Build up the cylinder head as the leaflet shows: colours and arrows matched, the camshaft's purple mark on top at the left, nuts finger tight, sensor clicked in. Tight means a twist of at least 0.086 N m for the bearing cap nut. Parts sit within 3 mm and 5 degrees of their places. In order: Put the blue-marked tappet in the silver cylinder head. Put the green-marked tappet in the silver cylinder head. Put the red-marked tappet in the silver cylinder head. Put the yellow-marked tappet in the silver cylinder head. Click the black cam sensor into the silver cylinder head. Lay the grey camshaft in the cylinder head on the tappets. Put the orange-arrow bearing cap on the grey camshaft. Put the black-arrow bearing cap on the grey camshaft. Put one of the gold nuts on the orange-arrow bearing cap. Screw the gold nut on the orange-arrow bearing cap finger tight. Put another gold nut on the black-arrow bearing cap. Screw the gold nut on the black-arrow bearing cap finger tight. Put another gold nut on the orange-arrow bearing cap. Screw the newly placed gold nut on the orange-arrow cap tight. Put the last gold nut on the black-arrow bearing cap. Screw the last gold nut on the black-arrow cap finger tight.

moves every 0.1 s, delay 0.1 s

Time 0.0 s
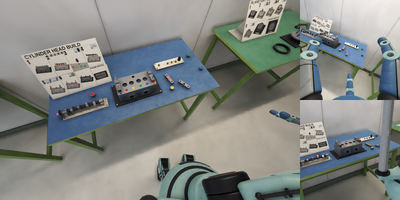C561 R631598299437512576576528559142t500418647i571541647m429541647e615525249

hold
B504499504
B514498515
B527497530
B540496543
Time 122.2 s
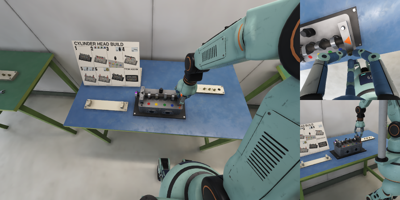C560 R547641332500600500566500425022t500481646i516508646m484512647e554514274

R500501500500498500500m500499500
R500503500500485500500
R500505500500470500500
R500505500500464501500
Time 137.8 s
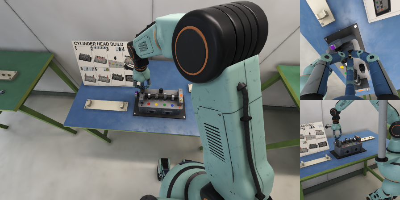C561 R492643352500600500593500537008t500488646i511506646m490506646e529531292

R500501500500557499500
R500501500500543500500
R500501500501522500500
hold
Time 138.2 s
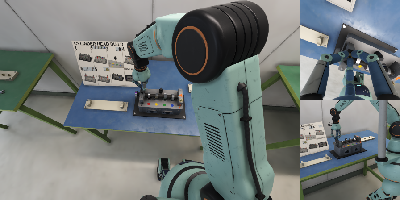C561 R492643352500600500598500478008t500488646i511506646m490506646e529531292

R500501500500500500500
hold
hold
R500499500500497500500t500504498i495498498m504496498
R499498500500491500500t500501500i499500500m501500500
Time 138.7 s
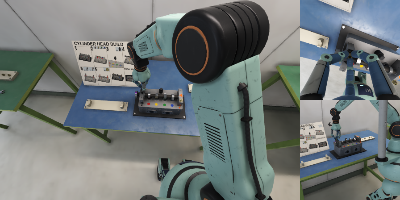C561 R492643352500600500597500476008t500488646i511506646m490506646e529531292

R499499500499472500500t500498500i502501500m498501500
R500499500499453500500t500496500i503502500m497502500
R500500500500445501500m498501499
R500500500500442501500
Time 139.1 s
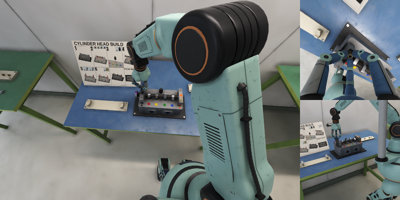C561 R492642352500600500596500526015t500484646i513508647m487508646e529531291

R500500500500442500500
R500500501499442500500i502500500m499501500
R500500500499442501500t500499501m498501501
R500500500499442501500i501501500
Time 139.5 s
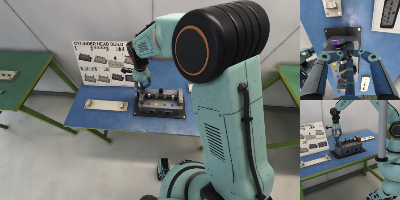C561 R492642353500600500551500586017t500483646i514509647m486508646e529531291

R500500500500442500500i501501500
R500500500500443500500t500499500
R500500500499442501500
R500500500499442501500
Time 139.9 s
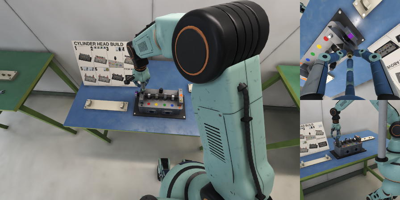C561 R492642352500600500457500590020t500482647i516509647m485509646e529531291

R500500500500442500500
R500500500500443500500
R500500500499443500500
R500500500499442500500
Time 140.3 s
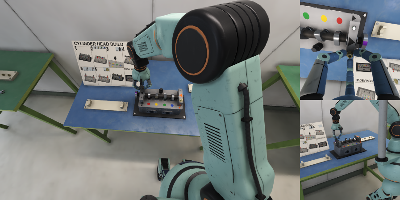C561 R492642352500600500406500535021t500481647i516509647m485509647e529531291

R500500500500442501500
R500500500500442501500
R500500500500442500500
R500500500499442500500
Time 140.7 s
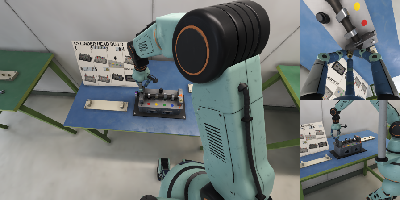C561 R492642353500600500413500451021t500481647i516509647m485509647e529531291

R500500500499442500500
R500500500500443501500
R500500500500443501500
R500500500500447500500
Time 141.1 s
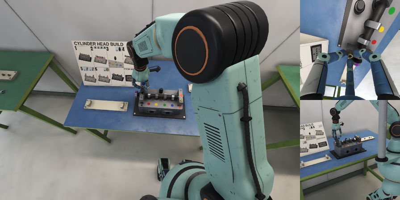C561 R492642352500600500493500400021t500481647i516509647m485509647e529531291

R500500500500466500500
hold
hold
R500500500500500500500
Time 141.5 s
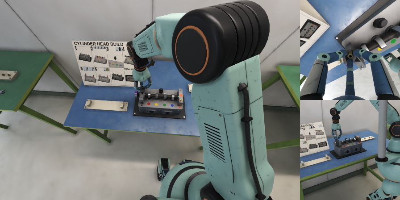C561 R492642353500600500533500406021t500481647i516509647m485509647e529531291

hold
Rt500505500i496497500m504498500
R500500500500501500500
R500501500500502500500t500505500i496497500m504497500
R500501500500506500500t500505500i495498500m504497500
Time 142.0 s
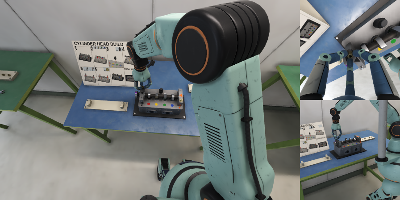C561 R492642353500600500532500405013t500486647i513507647m488507647e529531291

R500500500500514500500t500505500i495498500m505497500
R500500500500531500500t500502499i497498498m503498498
R500501500500548500500t500505496i493496495m507496495
R500501500500556500500t500508495i488494493m511493493
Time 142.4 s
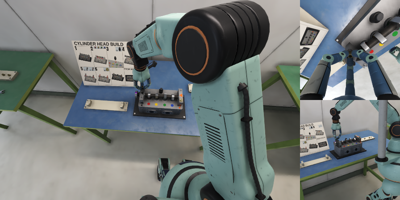C561 R492642353500600500498500400010t500487647i512506647m489507647e529531292

R500500500500557499500
R500499500500557499500i489495494m510493494
R500500500501557499500
R500500500501557499500t500508496
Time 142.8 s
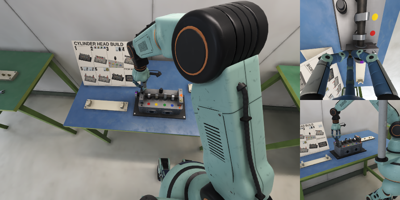C561 R492642352500600500430500428008t500488646i511505646m490506646e529531292

R500499500500557500500m509493494
R500500500500558500500
R500500500500557500500
R500499499501557499500
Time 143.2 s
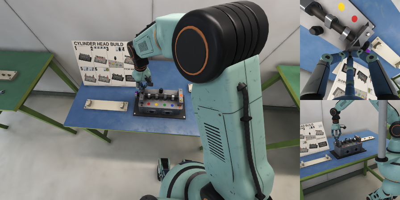C561 R492642352500600500401500517008t500488646i511505646m490506646e529531292

R500499500501558499500
R500500500500558500500
R500500500500557500500
R500500500500557500500
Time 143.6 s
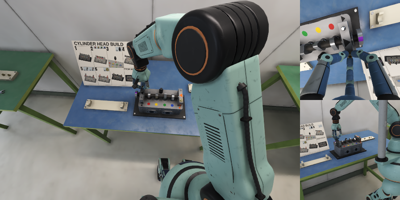C561 R492642352500600500440500580008t500488646i511505646m490506646e529531292

R499499500501556499500
R500499500501557499500
R500500500501557500500
R500500500500558500500
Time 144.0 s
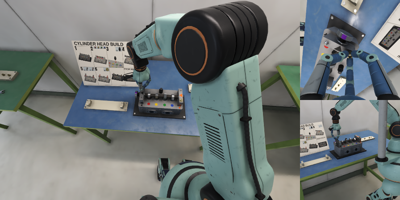C561 R492642352500600500521500598008t500488646i511505646m489506646e529531292

R500499500500557500500
R500500500501558499500
R500500500501557499500
R499499500500557500500
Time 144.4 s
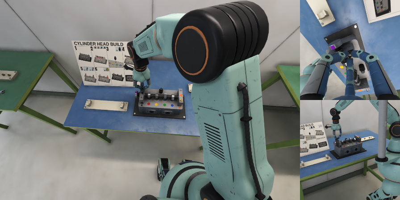C561 R492643352500600500593500537008t500488646i511505646m489506646e529531292

R500499500500553500500
R500500500500532500500
R500500500501511500500
hold
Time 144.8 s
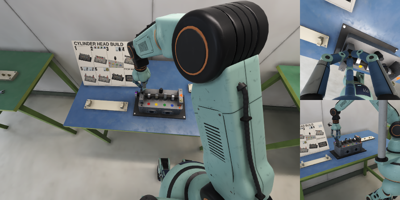C561 R492643352500600500598500478008t500488646i511506646m489506646e529531292

R500499500500500499500
hold
hold
hold
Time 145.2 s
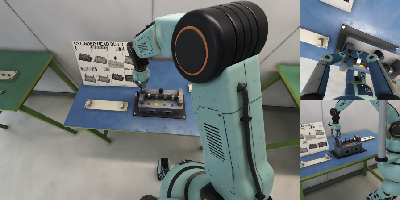C561 R492643352500600500597500477008t500488646i511506646m489506646e529531292

hold
hold
R500499500
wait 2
R500499500500498500500t500504498i495498497m505497497
R500499500500492501500t500499500i499500500m501500500
R500499500500473501500t500498500i502501500m498501500
R500499500500454500500t500496500i504502500m497502500
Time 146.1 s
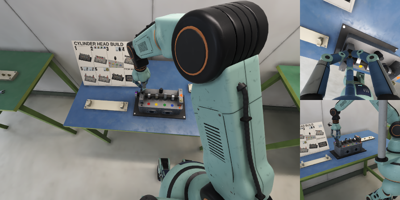C561 R492642352500600500599500487011t500487646i512507647m488506647e529531291

R500499500499445500500t500496500m497502500
R500500500499443500500m498502500
R500501500499443501500
R500500499499443501500m499501500
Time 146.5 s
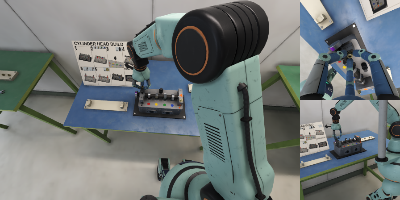C561 R492642352500600500577500564018t500483646i515508646m485508647e529531291

R500500500500443501500t500499500i501501500
R500500500500442501500
R500500500500443500500
R500500500500443500500
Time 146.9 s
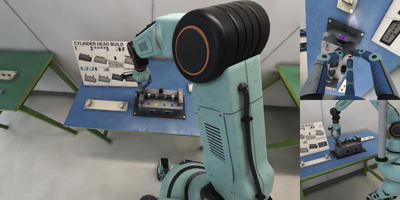C561 R492642352500600500501500600020t500482646i516509646m484509647e529530291

R500500500499443500500
R500500500499443500500
R500500500499443501500
R500500500500442501500
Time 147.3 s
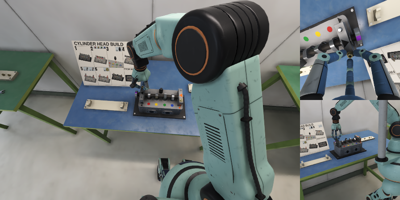C561 R492642352500600500424500566021t500482647i516509646m484509647e529531291

R500500500500443500500
R500500500500443500500
R500500500499442500500
R500500500499443500500
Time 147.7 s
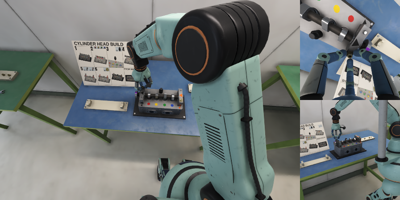C561 R492642352500600500401500485021t500482647i516509646m484509647e529531291

R500500500500443501500
R500500500500442501500
R500500500500442500500
R500500500500443500500
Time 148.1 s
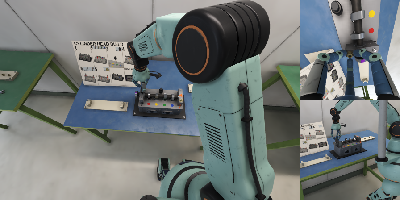C561 R492642352500600500439500421021t500482647i516509646m484509647e529531291

R500500500499443501500
R500500500499448501500
R500500500500467500500
hold
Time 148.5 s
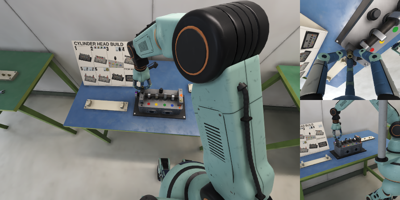C561 R492642352500600500517500401021t500482647i516509646m484509647e529531292

R500500500500498500500
R500500500
hold
Rt500505500i496498500m505497500
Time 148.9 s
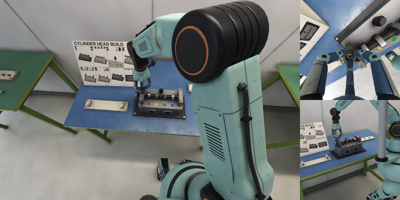C561 R492642352500600500528500404021t500482647i516509646m484509647e529531291

R500500500500501500500
R500501500500502500500t500505500i496498500m505497500
R500501500500506500500t500505500i496497500m505497500
R500500500500514500500t500501500i496497500m501500500
